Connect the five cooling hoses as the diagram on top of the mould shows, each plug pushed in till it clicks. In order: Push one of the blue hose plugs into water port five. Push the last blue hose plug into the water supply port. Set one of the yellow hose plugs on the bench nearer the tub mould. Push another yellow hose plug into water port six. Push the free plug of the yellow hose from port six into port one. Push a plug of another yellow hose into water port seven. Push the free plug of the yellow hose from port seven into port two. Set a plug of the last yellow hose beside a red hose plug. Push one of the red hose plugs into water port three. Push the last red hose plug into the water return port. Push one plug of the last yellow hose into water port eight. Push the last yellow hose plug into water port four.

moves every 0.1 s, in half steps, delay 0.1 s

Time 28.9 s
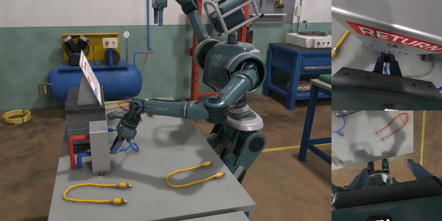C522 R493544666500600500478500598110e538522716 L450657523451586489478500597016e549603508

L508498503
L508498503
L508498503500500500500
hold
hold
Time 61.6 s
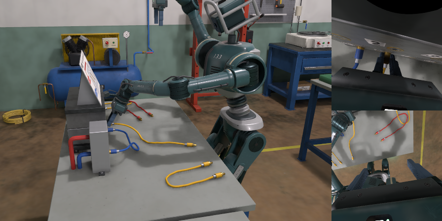C522 R493544666500600500478500598110e538522716 L433658592452587489478500598016e517597551

L508502501
hold
hold
hold
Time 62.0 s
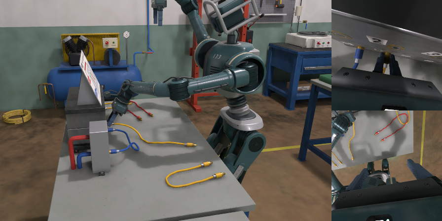C522 R493545666500600500478500598110e538522716 L434658592450586490478499598016e517597550

E501502
E509517
E522540
E532558
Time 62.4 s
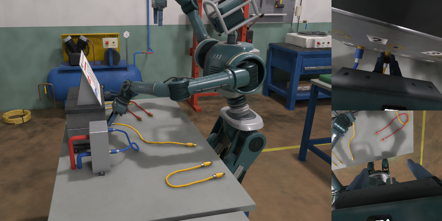C522 R493545666500600500478500598110e538522716 L434658592450586490478499598016e518597549

E531556
hold
hold
hold
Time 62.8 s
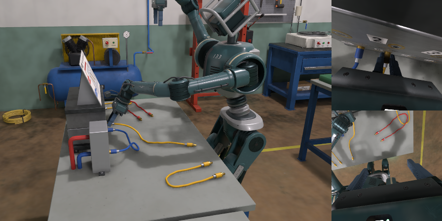C522 R493545666500600500478500598110e538522716 L434658592450586490478499598016e518597549

hold
hold
hold
hold
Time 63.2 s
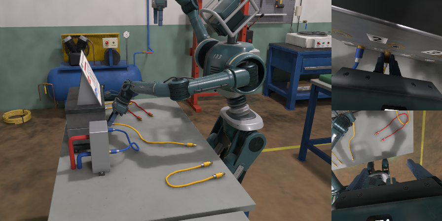C522 R493545666500600500478500598110e538522716 L434658592450586489478499598014e518597549

hold
L500500500501500498521
L496500499
L498500499
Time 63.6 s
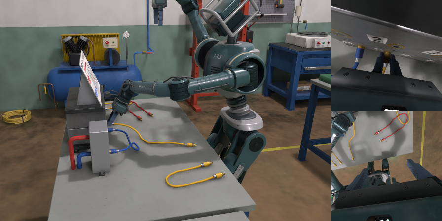C522 R493544666500600500478500598110e538522716 L434658592450586489478499598022e518597550

L504498501
L518482503
L529460501
L540442494e508464461
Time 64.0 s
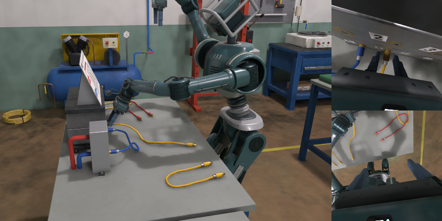C522 R493545666500600500478500598110e538522716 L436655592451586490478499598036e518596549

L550430482498502499500e517452445
L559422464498504499500
L568420450500506500500
L573424441500506500500
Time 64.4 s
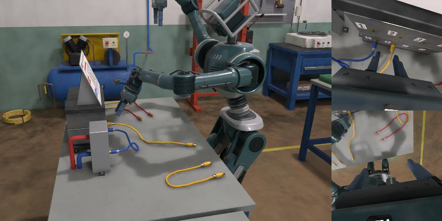C522 R493545666500600500478500598110e538522716 L447639587450586490480500598036e522588537

L579434435501506498500
L585456428499508497500e571476413
L591478424499508497500e584482413
L594494420501508498500
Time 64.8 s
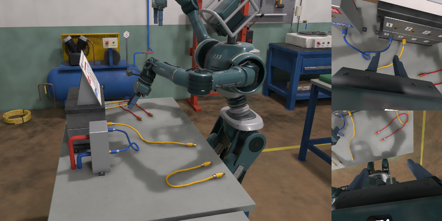C522 R493544666500600500478500598110e538522716 L465627572450586493485500599036e534581518

L594498420500508500500
L596500421498508499500
L596500421499508497500
L596500421501508498500
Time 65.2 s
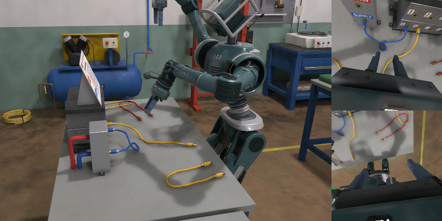C522 R493544666500600500478500598110e538522716 L486626555449586496491500600036e557581501

L596498421501508498500
L594490420499508497500
L590482425498508499500
L579478435500508500500
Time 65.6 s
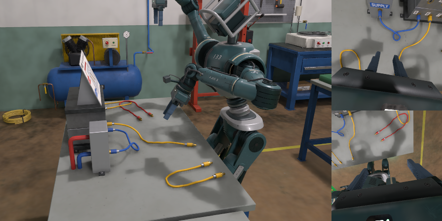C522 R493544666500600500478500598110e538522716 L506624538450586499497500600036e588584493

L565478445500506500500
L550484459501504498500
L534488471
L518494483
